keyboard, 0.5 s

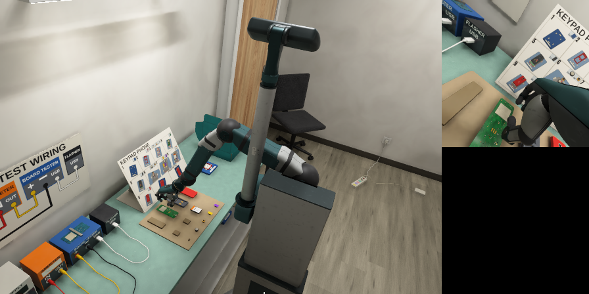R -185 1107 1119, -4 100 -7, -87 0 49, 17, tips 17 24 107, 17 70 107, 6 44 74. Base. Camera 1150, 5 55 84, 100 -9 0

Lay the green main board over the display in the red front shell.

> a9 f29 s6 q1
